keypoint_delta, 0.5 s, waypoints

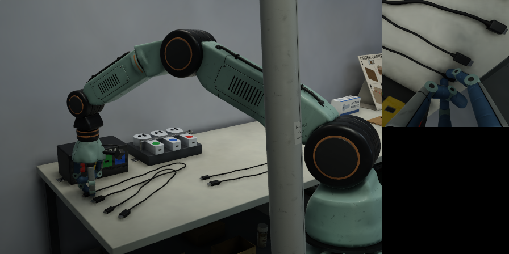R -274 508 1078, 0 100 0, -69 0 -73, 19, tips 0 28 103, 11 4 148, -12 4 148. Base. Camera 525, 0 29 96, 100 -1 0

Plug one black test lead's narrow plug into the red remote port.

R500483500497500497503500504t500500500i478499488m521498490 B500500500
